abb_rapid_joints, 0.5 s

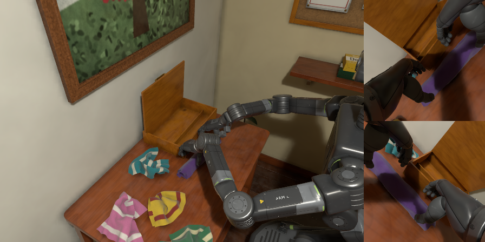R joints 68 23 -67 90 35 -76 51, 585 -54 68, 4 -1 -100, 99 16 3, 69, tips 15 5 124, 21 88 126, 4 89 125, -13 89 122, -27 91 108. L joints 71 31 -69 85 51 -62 29, 606 97 68, 4 0 -100, -91 42 -4, 69, tips 15 -5 124, 21 -88 125, 4 -89 125, -13 -89 122, -28 -91 109. Torso joints 262. Camera 237 894 982, 37 -69 -62, -88 -47 0
T_ROB_R: MoveAbsJ [67.7,23.0,-67.2,90.1,35.1,-76.2,51.2], vmax, fine, tool0;
T_ROB_R: g_MoveTo 68.7;
T_ROB_R: Set_thumb [15.2,4.6,124.4];
T_ROB_R: Set_index [20.7,88.0,125.5];
T_ROB_R: Set_middle [3.9,88.6,125.4];
T_ROB_R: Set_ring [-12.5,88.7,121.9];
T_ROB_R: Set_little [-27.3,91.4,108.4];
T_ROB_L: MoveAbsJ [70.7,30.5,-69.0,85.5,50.9,-61.8,28.8], vmax, fine, tool0;
T_ROB_L: g_MoveTo 68.8;
T_ROB_L: Set_thumb [15.1,-4.5,124.5];
T_ROB_L: Set_index [20.7,-88.3,125.5];
T_ROB_L: Set_middle [3.7,-88.5,125.1];
T_ROB_L: Set_ring [-12.5,-88.6,122.0];
T_ROB_L: Set_little [-27.6,-91.2,108.5];
Set_torso [262.2];

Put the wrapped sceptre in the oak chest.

T_ROB_R: MoveAbsJ [65.6,23.1,-69.4,88.5,33.1,-72.5,52.4], vmax, fine, tool0;
T_ROB_R: g_MoveTo 68.3;
T_ROB_R: Set_thumb [15.3,4.7,124.4];
T_ROB_R: Set_index [20.7,88.2,125.5];
T_ROB_R: Set_middle [3.9,88.3,125.1];
T_ROB_R: Set_little [-27.7,90.9,108.3];
T_ROB_L: MoveAbsJ [68.0,29.8,-69.8,83.4,49.2,-58.5,28.0], vmax, fine, tool0;
T_ROB_L: Set_thumb [15.2,-4.7,124.5];
T_ROB_L: Set_index [20.7,-88.5,125.5];
T_ROB_L: Set_middle [3.8,-88.7,125.1];
T_ROB_L: Set_ring [-12.5,-88.8,122.0];
T_ROB_L: Set_little [-27.5,-91.2,108.5];
Set_torso [263.0];
